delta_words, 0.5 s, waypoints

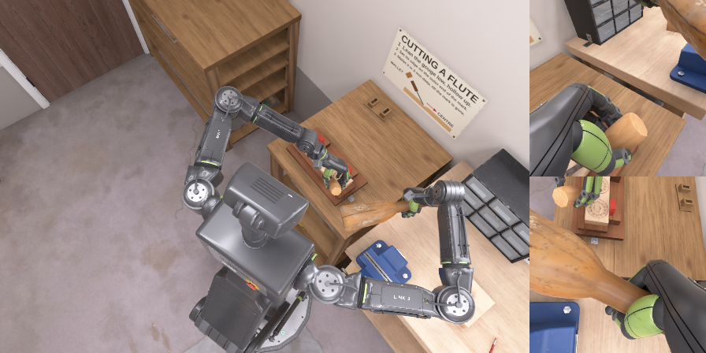R 435 1207 413, -10 90 -42, -15 40 90, 0, tips 14 46 120, 21 43 123, 4 44 123, -12 47 122, -27 47 108. L 230 1292 552, 4 89 -46, -100 0 -8, 32, tips 11 -20 124, 20 -67 126, 4 -67 125, -12 -64 121, -27 -62 109. Base. Camera 2278, -2 91 42, 100 2 0

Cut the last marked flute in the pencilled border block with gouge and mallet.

R up 2 tipleft 1t514535478i496470478m501490494l500499500 L away 4 tipaway 0 close 15t504460486i500523492m500511496r501506498l500499500 B500500500
